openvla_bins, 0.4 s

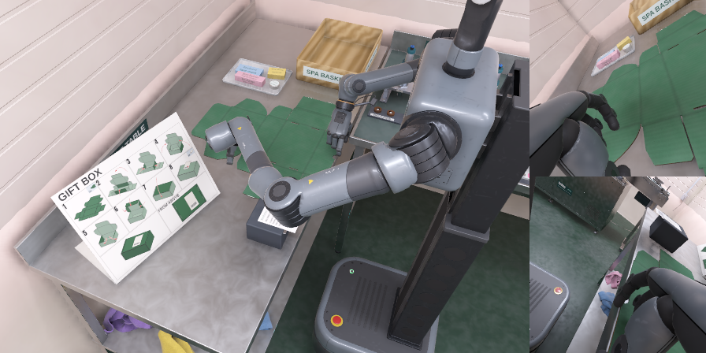R 268 -104 1576, 5 69 72, -46 66 -60, 39, tips 22 7 117, 27 81 119, 6 44 75, -13 40 67. L -109 -79 1460, 0 59 80, 0 80 -59, 28, tips 17 -16 108, 27 -76 109, 6 -44 75, -13 -40 67. Base. Camera 1099, 0 -67 -74

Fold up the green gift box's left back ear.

128 128 128 128 128 128 105 125 130 127 128 128 128 128 128 128 128 128 128 128 128 128 128 128 128 75 128 128 128 128 128 128 128 128 128 128 128 128 129 128 128
